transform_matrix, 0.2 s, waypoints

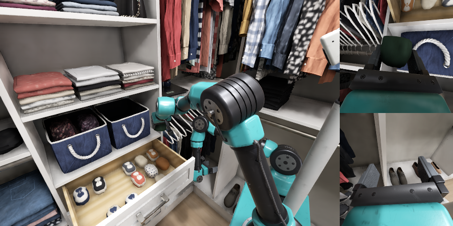R 404 -289 660, -48 -87 -7, -85 44 30, 94. L 631 50 1126, 48 -32 -82, 55 84 0, 60. Camera 132 618 1572, 53 -72 -45, -80 -60 0
right matrix: 0.227 -0.847 -0.481 0.404 -0.204 0.442 -0.874 -0.289 0.952 0.296 -0.072 0.660; gripper: 0.094
left matrix: -0.688 0.547 0.477 0.631 0.446 0.837 -0.316 0.050 -0.573 -0.005 -0.820 1.126; gripper: 0.060

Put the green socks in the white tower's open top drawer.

left matrix: -0.689 0.561 0.459 0.638 0.466 0.828 -0.313 0.098 -0.555 -0.002 -0.832 1.105; gripper: 0.057
